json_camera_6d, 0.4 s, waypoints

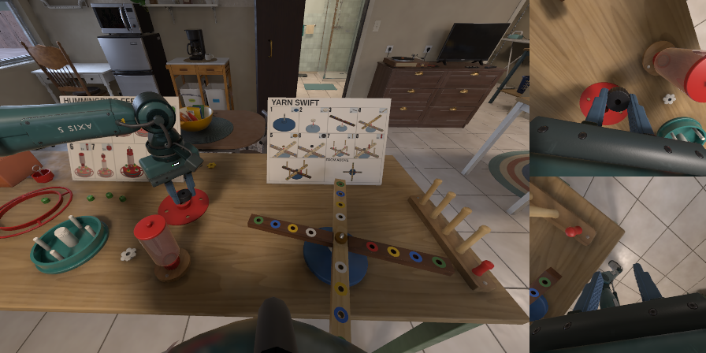R 507 208 319, 0 76 65, 75 43 -51, 48. L -201 45 494, 0 77 64, -74 43 -52, 31. Base. Camera 1355, 0 -77 -64
{"right": {"position": [0.507, 0.208, 0.319], "rotation": [0.665, -0.484, 0.569, 0.747, 0.430, -0.507], "gripper": 0.048}, "left": {"position": [-0.201, 0.045, 0.494], "rotation": [0.668, 0.477, -0.571, -0.744, 0.425, -0.516], "gripper": 0.031}, "base": [0.000, 0.000, 0.000]}

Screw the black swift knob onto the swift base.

{"right": {"position": [0.507, 0.208, 0.319], "rotation": [0.665, -0.483, 0.570, 0.747, 0.431, -0.506], "gripper": 0.048}, "left": {"position": [-0.057, 0.057, 0.471], "rotation": [0.813, 0.372, -0.448, -0.582, 0.517, -0.627], "gripper": 0.000}, "base": [0.000, 0.000, 0.000]}
